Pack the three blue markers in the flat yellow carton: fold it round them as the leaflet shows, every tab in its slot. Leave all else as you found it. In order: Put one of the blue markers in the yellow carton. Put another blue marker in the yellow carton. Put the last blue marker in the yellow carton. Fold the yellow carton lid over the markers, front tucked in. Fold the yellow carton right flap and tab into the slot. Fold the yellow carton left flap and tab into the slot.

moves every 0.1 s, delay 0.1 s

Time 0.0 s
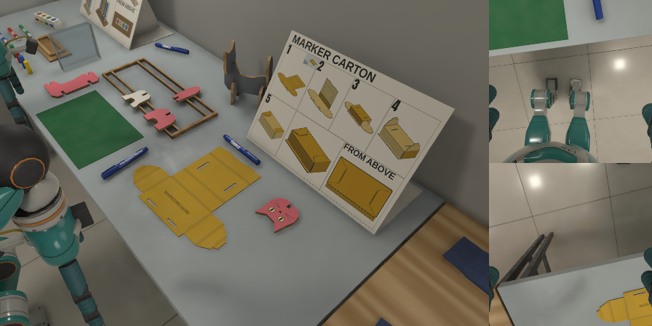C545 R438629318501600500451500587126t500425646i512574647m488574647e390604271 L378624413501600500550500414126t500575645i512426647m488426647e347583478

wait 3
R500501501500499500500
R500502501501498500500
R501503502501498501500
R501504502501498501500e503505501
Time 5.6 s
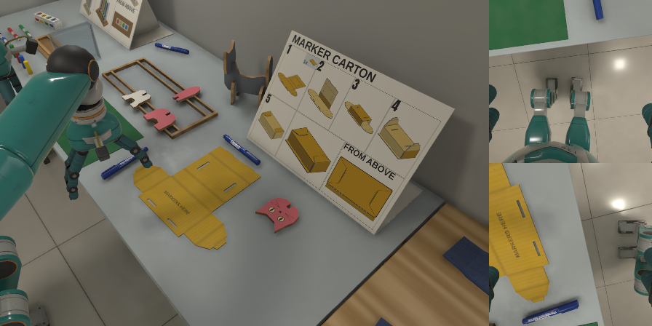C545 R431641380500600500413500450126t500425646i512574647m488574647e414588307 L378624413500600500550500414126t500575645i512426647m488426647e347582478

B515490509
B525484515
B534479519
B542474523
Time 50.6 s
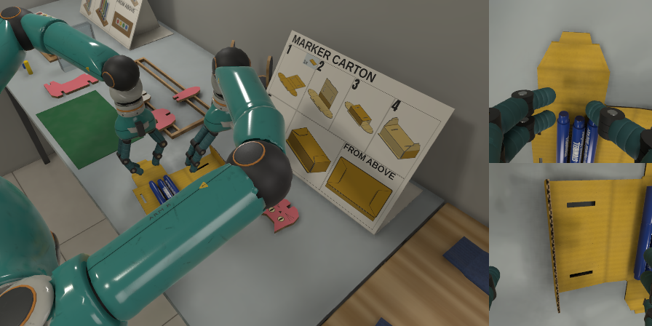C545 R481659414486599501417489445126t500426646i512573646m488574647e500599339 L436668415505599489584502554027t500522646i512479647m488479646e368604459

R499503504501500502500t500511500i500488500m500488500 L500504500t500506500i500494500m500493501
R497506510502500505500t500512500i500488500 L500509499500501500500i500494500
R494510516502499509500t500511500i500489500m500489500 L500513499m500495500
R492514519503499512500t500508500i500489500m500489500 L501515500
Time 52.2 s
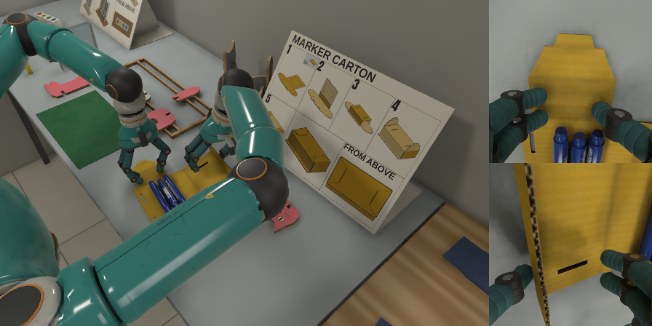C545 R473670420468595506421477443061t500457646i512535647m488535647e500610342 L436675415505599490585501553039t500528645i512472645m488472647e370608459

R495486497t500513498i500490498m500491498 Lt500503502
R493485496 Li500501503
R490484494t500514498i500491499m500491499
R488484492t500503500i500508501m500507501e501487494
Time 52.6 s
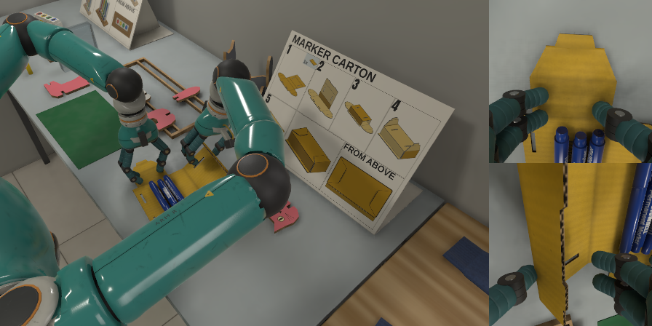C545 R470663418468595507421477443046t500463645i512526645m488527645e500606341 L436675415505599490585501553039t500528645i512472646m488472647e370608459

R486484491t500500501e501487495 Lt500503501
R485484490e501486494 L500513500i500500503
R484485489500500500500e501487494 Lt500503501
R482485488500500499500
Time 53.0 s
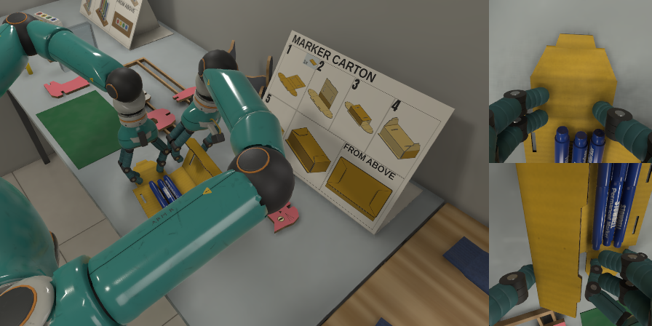C545 R464656414468595507421477443054t500462646i512533646m488533646e501601338 L436675415505599490585502553039t500529646i512473646m488472647e370608459

R480488486500500499500t500503500
R480489485
R480493482498500500500t500504500 Li500499503
R481496480496499500500
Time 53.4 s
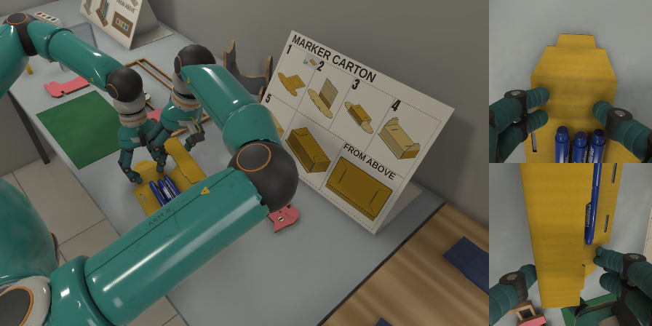C545 R455650408469595507420479443055t500462646i512534646m488534646e501595335 L436675415504599490585502553039t500529646i512473647m488472647e370608459

R484499479494499501500t500505499
R487502479492499503500 Li500498503
R491505481491499504500 Li500498502
R495508484491498505500
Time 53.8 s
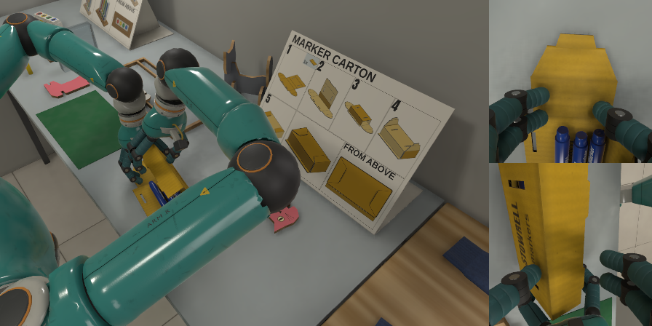C545 R448650398467594498422472444052t500465645i512534646m488534646e502593333 L436675415504599489585502553039t500529646i512473647m488472647e370608459

R497513485492499504500 Li500497502
R497517487494500501500
R498513492496500500500
Rt500499500
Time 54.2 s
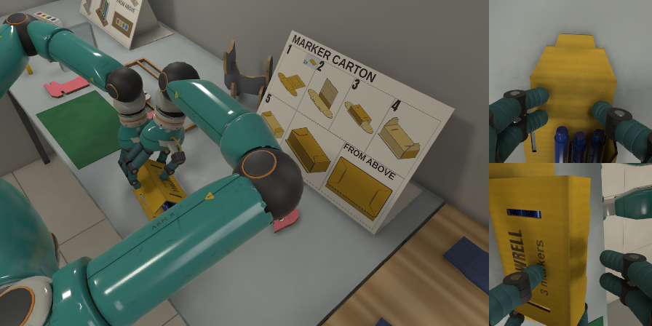C545 R446655391464593488423464447050t500467645i512534646m488534646e503597333 L436675415505599490585502553039t500529646i512473646m488472647e370608459

Rt500499501 Lt500503500i500497502
Rt500498501
Rt500502501i500498501m500498501
Rt500510500i500490500m500490500 Lt500503501
Rt500512500i500488500m500488500
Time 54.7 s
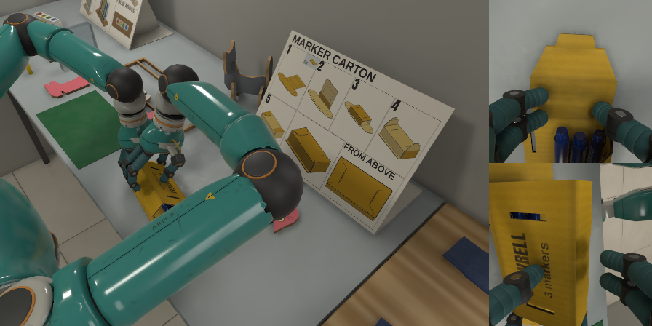C545 R446656391464592488424463447050t500467645i512534646m488534646e503597333 L436675415505599490585502553039t500529645i512473646m488472647e370608459

Rt500512500i500488500m500488500
Rt500503499i500498500m500498500 Li500497503
Rt500513496i500491498m500491498
Rt500523490i500484494m500483494 Lt500504502
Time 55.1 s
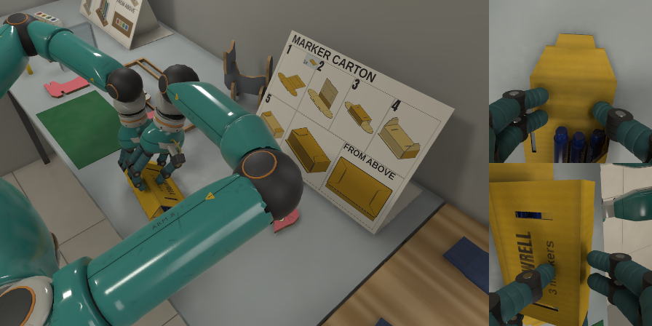C545 R446656391464592488424463447028t500477646i512522647m488523647e503597333 L436675415505599490585502553039t500529645i512472646m488472647e370608459

Rt500528487i500479492m500478492 Li500496504
Rt500518492i500485495m500485495
Rt500504500i500491498m500493499
Rt500492507i500499502m500501502
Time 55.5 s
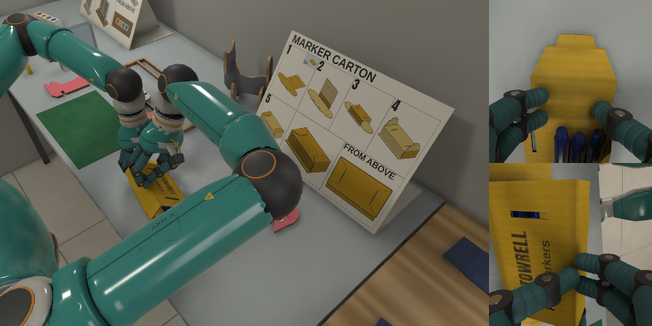C545 R445655391464592488424463447000t500501635i512510642m488508642e503597333 L436675415505599490585501553039t500529646i512473646m488472647e370608459

Rt500479510i500511505m500511505 Li500495503
Rt500475510i500513505
Rt500476507i500512503 Li500494503
Rt500484504
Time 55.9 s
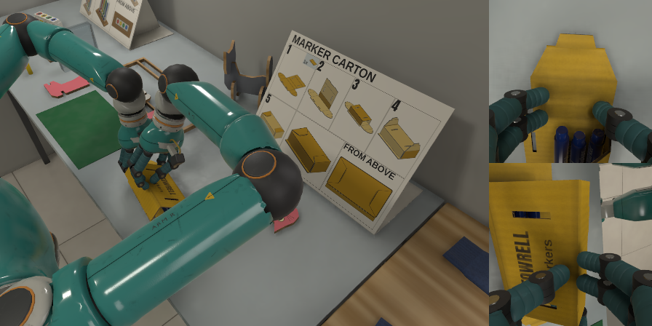C545 R445656391464592488424463447013t500486644i512517646m488515646e503597333 L436675415505599490585502553039t500529646i512473647m488472647e370608459

Rt500490502i500500499 Lt500504501
Ri500497499m500501500
Rt500499500i500496499
Rt500502500
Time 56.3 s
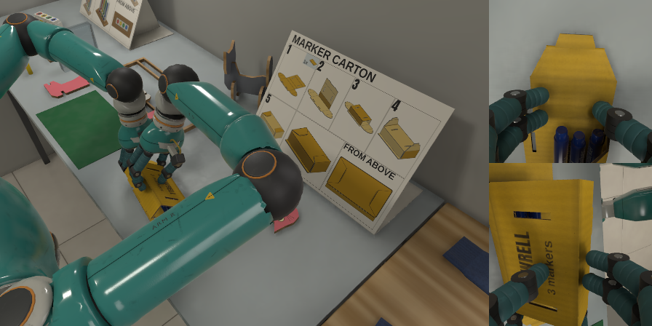C545 R445656391464592488424463447032t500471648i512521647m488518647e503597333 L436675415505599490585502553039t500529646i512473647m488472647e370608459

R501502501t500504499
R502504500t500506499 Li500494503
R503505499499500500500t500507498 Lt500504500
R503506499500500498500t500507499
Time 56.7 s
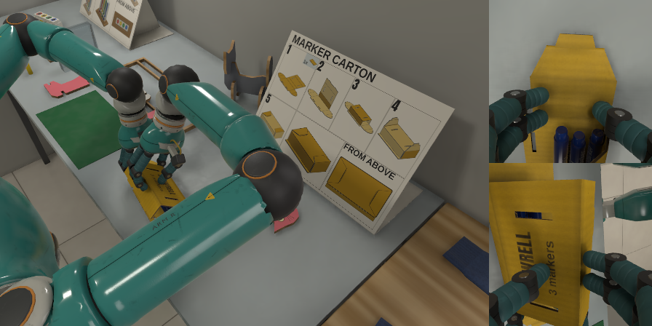C545 R446656391464592488424463447029t500473647i512520647m488519647e503597333 L436675415505599490585502553039t500529646i512473647m488472647e370608459

R501508499502500495500t500507498 Li500493502
R500509499504501492500t500506498i500496499
R499509498506501490500t500506499i500494499m500496499 Li500493503
R498510497508501488500t500505499i500492498m500494498 Li500493503
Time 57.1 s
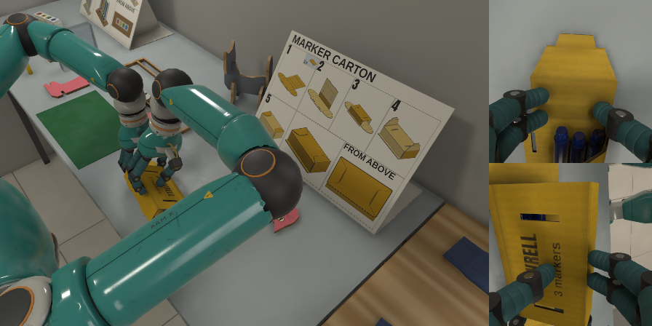C545 R445658391470595491421470446028t500478646i512524648m488523648e502596333 L436675415504599489585502553040t500529645i512473646m488472647e370608459

R497512497509502486500t500505499i500491498m500493498
R497513497509502485500i500489498m500492498
R498513498508502487500i500488497m500491497 Lt500504502
R501509499505501492500i500487497m500490497 Li500492504
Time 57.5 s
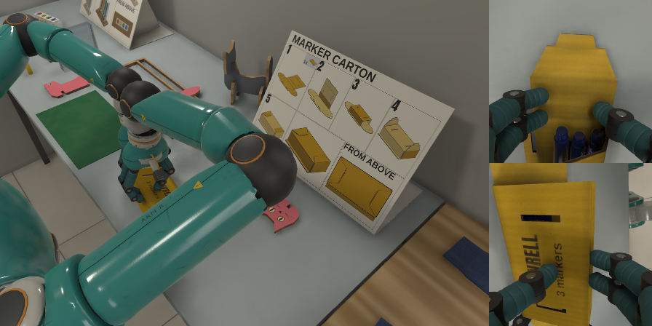C545 R443662390490599504417494445027t500480645i512524648m488524648e500590334 L436675415505599489585502553040t500529645i512473646m488472647e370608459

Ri500486496m500489496
R503505501i500486496m500488496
Ri500485495
Rt500505499m500487496
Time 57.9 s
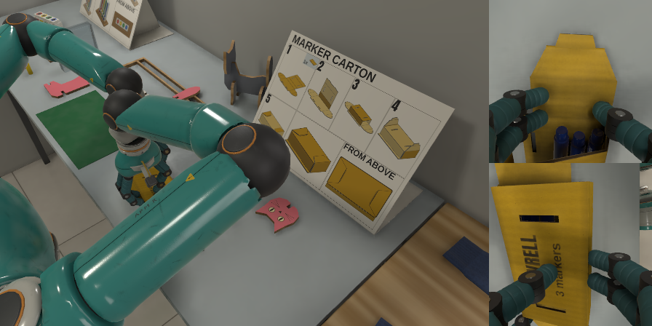C545 R443663389497600510416503446026t500479645i512523648m488522647e498587335 L436675415505599490585501553039t500529646i512473646m488472647e370608459

Ri500484495
R505506502500501499500t500506499m500487496e498497501
R505508502502501496500i500484494m500486496e496496503 Li500491504
R505510502503501495500t500507499i500483494
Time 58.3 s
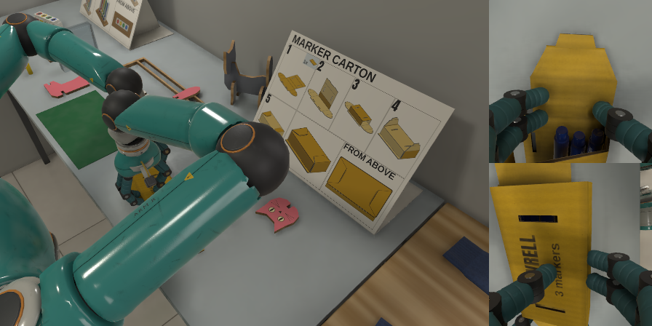C545 R443663389498599510416504446026t500479645i512522647m488521647e498586335 L436675415505599490585501553039t500529646i512473646m488472647e370608459

R505511502502501496500i500483494m500486496
R504510502502501496500i500483494
R502508501503501496500t500506499m500493498
R501508501503501495500t500504499i500492497m500497499 Li500490503
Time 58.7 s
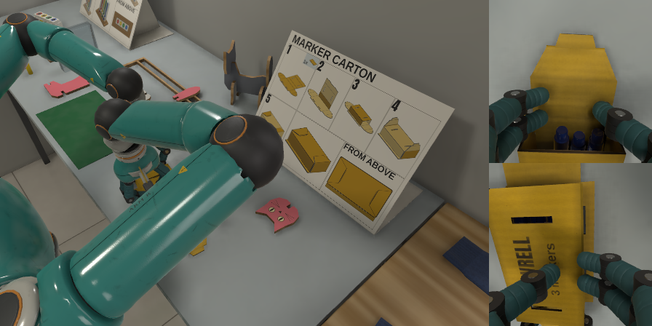C545 R444665390507599515416514447014t500482645i512513645m488512645e496585336 L436675415505599490585502553039t500529646i512473647m488472647e370608459

R501509501502501496500i500494498m500499500
R502509501501501497500i500497499m500502501
Ri500499500m500503501
R503508501i500500501m500507502 Li500490503
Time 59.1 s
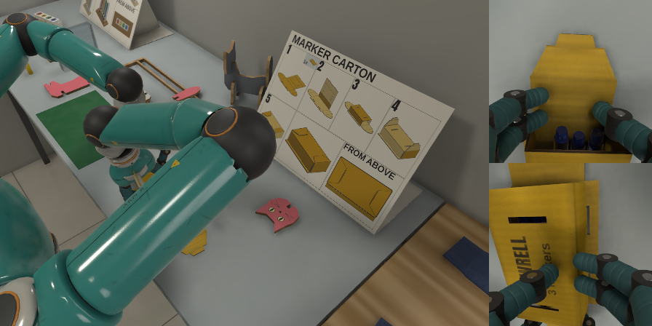C545 R444666390514597520417522449013t500481646i512510643m488511644e494584338 L436675415505599490585502553039t500529646i512473647m488472647e370608459

R505507502i500502502m500507502
R506507503i500503503
R506507503t500504499i500504502
Ri500504502 Lt500504500i500489503
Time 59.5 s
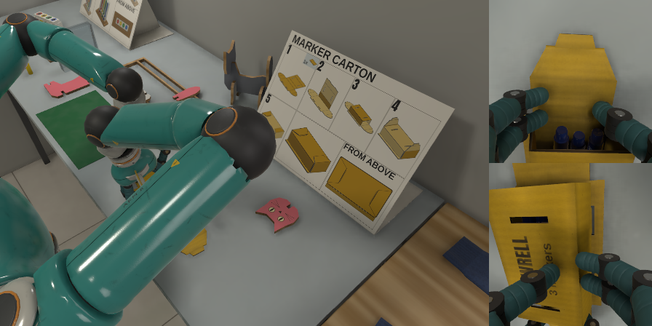C545 R445666391514597520417522449016t500482645i512513645m488517646e494584338 L436675415505599490585501553039t500529646i512472646m488472647e370608459

R503506501i500504502
R502506501t500502500i500504502
Rt500501500 Lt500504501
R501506500t500500501i500502500
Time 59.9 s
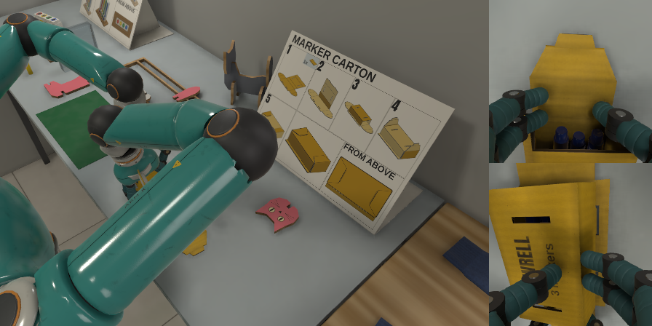C545 R446666391514597520417522449017t500483644i512518647m488518647e494584338 L436675415504599489585502553040t500529645i512472646m488472647e370608459

R500506499t500499501
R499506499t500498501 Li500489504
R498507498i500500499
R496507497t500498501i500499500
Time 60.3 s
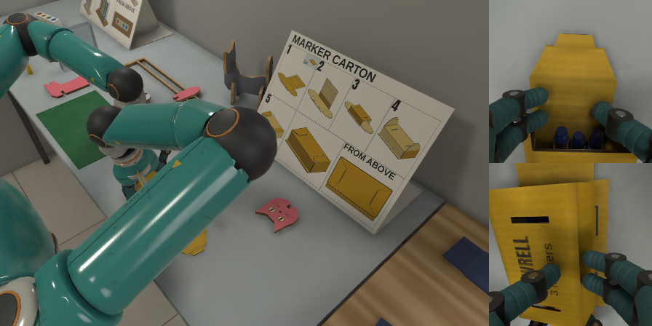C545 R445666391514597520417523449020t500482645i512519647m488518647e494584338 L436675415504599489585502553040t500529645i512472646m488472647e370608459

R495506496499500501500
R496506496
Rt500504500 Lt500503502
R499506499t500505499
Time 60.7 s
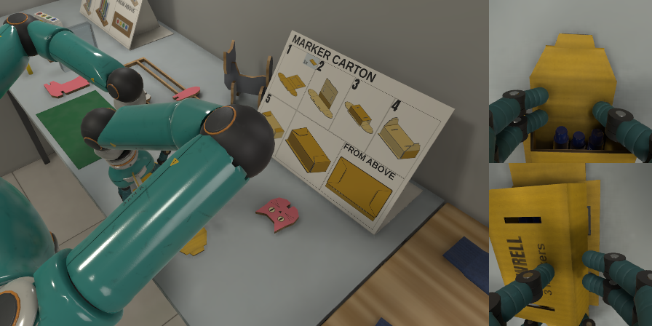C545 R444666390515597520417523449025t500476646i512519647m488518647e493584339 L436675415504599489585502553040t500529645i512472646m488472647e370608459

Rt500506499
Rt500507499
R500507499t500507499 Lt500504501
Rt500508499
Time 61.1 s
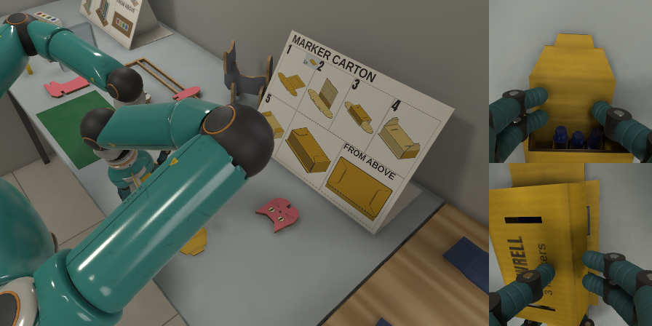C545 R444666390515597520417524449024t500477646i512518647m488518647e493584339 L436675415505599490585501553039t500528646i512472646m488472647e370608459

Rt500508498
hold
R500505500
R499503499
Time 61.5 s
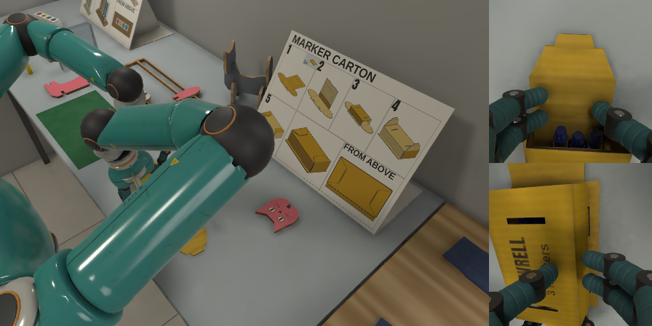C545 R444667390515597520417523449021t500480646i512518647m488518647e493584339 L436675415505599490585501553039t500528646i512472646m488472647e370608459

R499501499
R500499500
R500497501
Rt500498500
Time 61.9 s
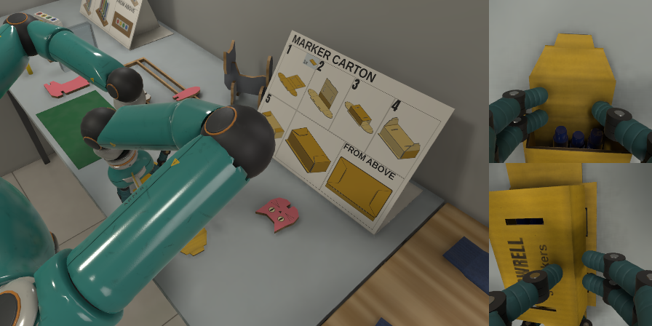C545 R443666389514597519417522449017t500485644i512518647m488518647e494584339 L436675415505599490585501553039t500528646i512472646m488472647e370608459

Rt500496501 Lt500504501
Lt500505500
Rt500497501
hold
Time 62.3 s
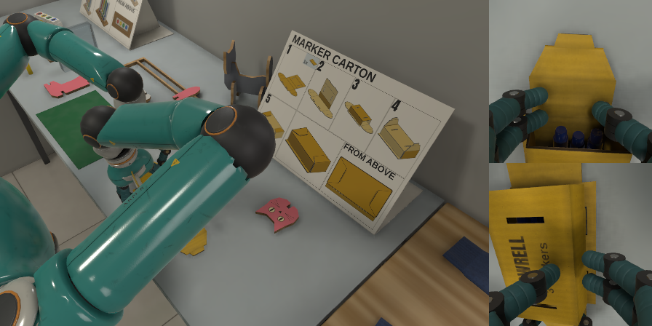C545 R443666389514597519417522449020t500482645i512518647m488518647e494583338 L436675415505599489585502553040t500529645i512472646m488472647e370608459

Li500490504
R501501501 Lt500502501
hold
R501501501
R501501501 Lt500501501
hold
Rt500498500i500502500m500502500
R502497499500500501500t500489500i500511500m500511500 L499510500
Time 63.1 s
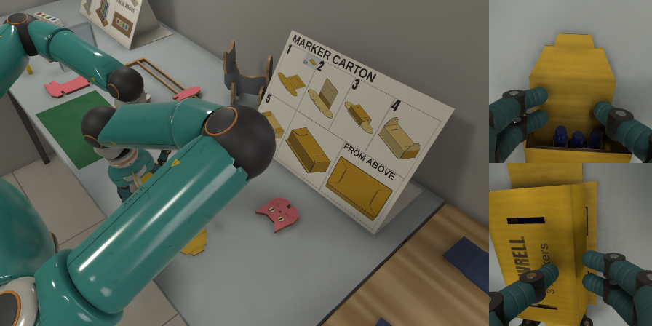C545 R443666389514597519417522449021t500480645i512518647m488518647e494584338 L436675415504599489585502553041t500530646i512472647m488472647e370608459

R504493497501500503500t500481500i500519500m500519500e505495489 L498505500t500501500
R511489494501499505500t500475500i500525500m500525500 L499496500i500490503
R518487491501499507500t500473500i500527500m500528500 L499487500t500499500
R514491493t500475500i500525500m500525500 L500486500i500498500
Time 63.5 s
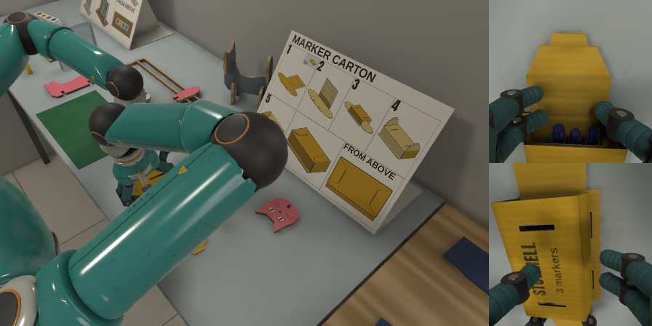C545 R447662387508598520416518449061t500460646i512538647m488538647e497582333 L436673415504599489585502553045t500531646i512465650m488472647e370607459

R505497497500500502500i500517499 L500493500i500507498
R501500500m500509499 L499499500i500509497
hold
hold
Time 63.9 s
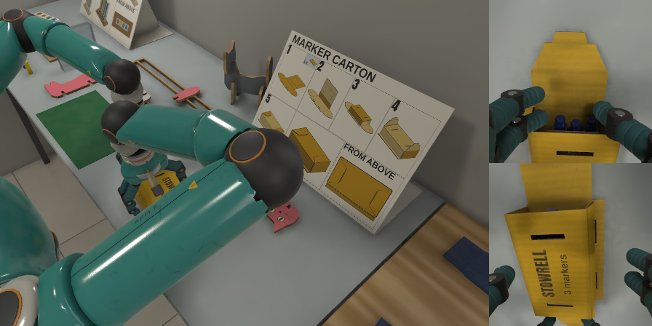C545 R449660386505598521416515449102t500440646i512559647m488558647e501583326 L436670415505599489585502553041t500529646i512470648m488472647e369606459

hold
hold
R499500499
hold
hold
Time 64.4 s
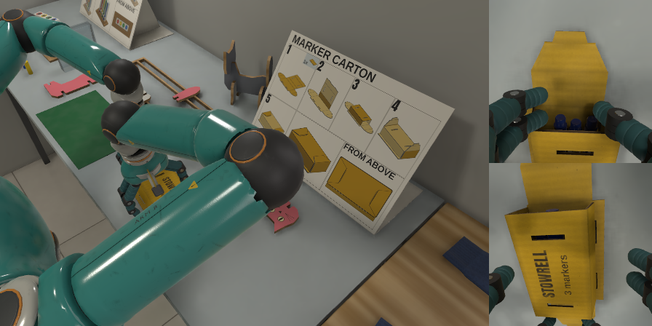C545 R449660386505598521416515449103t500439646i512559647m488559646e501583326 L436670415505599489585502553040t500529646i512472647m488472647e369606459

hold
R505501500501499503500 Lt500506500i500494500m500494500
R511502500502499507500 L501500499t500514500i500486500m500486500
R517503499502499511500 L505498494501499498500t500522500i500478500m500478500
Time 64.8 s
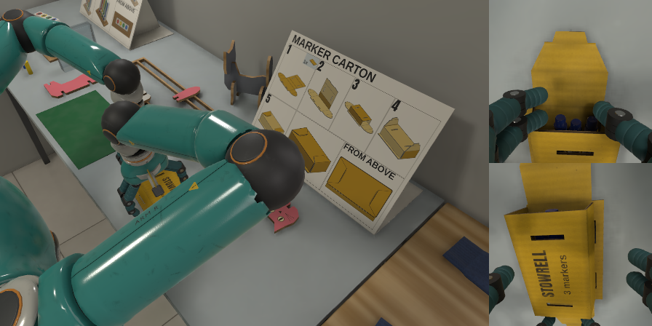C545 R450660386503598521416514448103t500439646i512559647m488559646e502583325 L436670415505599489585502553042t500530646i512471647m488471647e369606459

R519505498502498513500 L510496489503498496500t500526500i500474500m500474500
R515510498502498511500 L515496482504498495500t500524499i500474499m500473499e519493495
R509515499502499507500 L519497476503498496500t500517499i500482499
R505516500 L520500474t500511499
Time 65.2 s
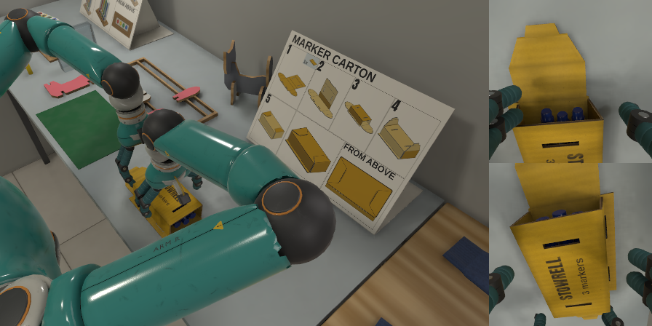C545 R457663385487596524416502446103t500439646i512559647m488559646e509591313 L440669410510599493584495555096t500557646i512444648m488444648e374604458

R502514500 L520503475
R500512500e500503503 L516508481
R499511500e500501503 L511513488t500501500
L506513495t500499500
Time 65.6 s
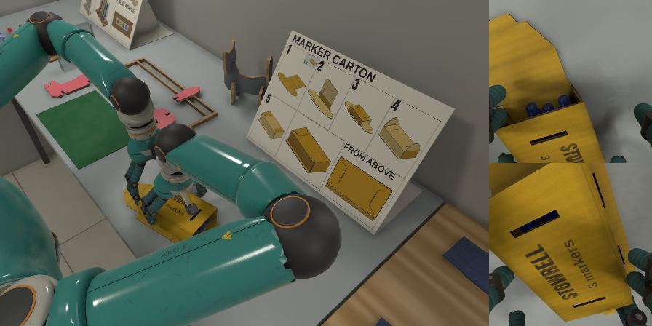C545 R458669385484596525416500446103t500439646i512559647m488559646e510595312 L448670400512599494583494555116t500568645i512435647m488434646e387605454

R500502500 L502512498t500499500
L501511499
L501510499
L500510499m500501501
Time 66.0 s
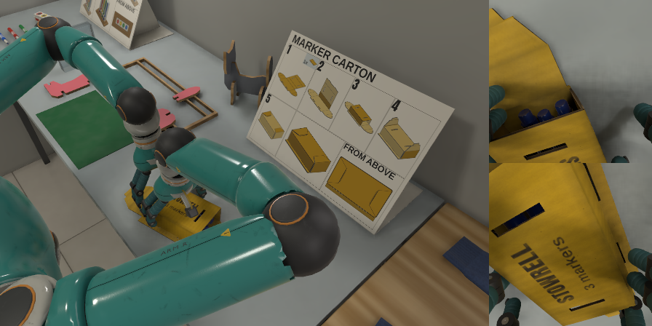C545 R458671385485596525416501446104t500439646i512559647m488560646e510595313 L450674398511599493583494555117t500567645i512434646m488433646e390608453

hold
Li500501502
Lm500503501
R501500500500499500500 Li500501502m500504501
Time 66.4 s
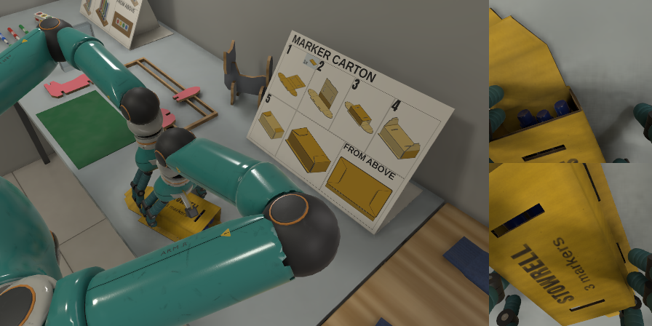C545 R458671385485596525416501446104t500439646i512559647m488560646e510595313 L450675398509599492584496555117t500567645i512433645m488432646e390608453

R505500497500495500500
R510500494500491500500 Li500501502m500504501
R514500491500486501500
R517500489500483501500
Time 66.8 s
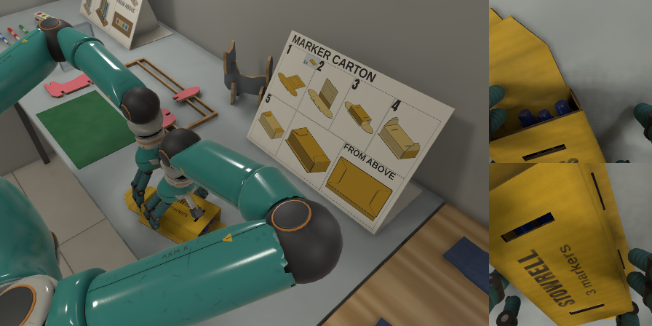C545 R460671384483596524420501440104t500439646i512559647m488560646e511596310 L450674398509599492584497555116t500567645i512434646m488433646e390608453

R518500489500482500500 Li500501501
R517500490500482500500
R514500492500485500500
R511500494500489500500
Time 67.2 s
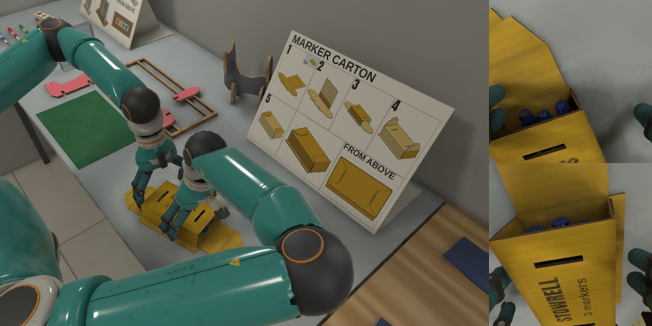C545 R467671379477596518439500421104t500439646i512559647m488560646e513599302 L450674398509599492584497554116t500567645i512434647m488434647e390608453

R506500497 Lm500504501
hold
R500500500500500500500
hold
Rt500505500i500496500m500495500 L500509500m500503501
Rt500513500i500488500m500487500
